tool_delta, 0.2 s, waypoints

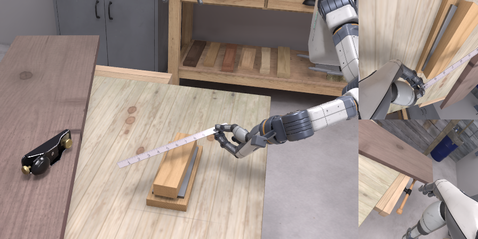R 23 465 1482, 0 100 0, -98 0 20, 96, tips 15 -12 123, 21 106 124, 4 106 125, -13 107 122, -28 104 102. L 117 631 962, -70 -2 72, 8 -100 5, 0, tips 16 -42 123, 23 -53 125, 7 -50 124, -10 -42 56, -22 -42 51. Camera 1598, 1 53 85, 100 -3 0

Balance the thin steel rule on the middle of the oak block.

R500500500 L499500500500501501500t502467481i495520490m498516490r500500500l500500500
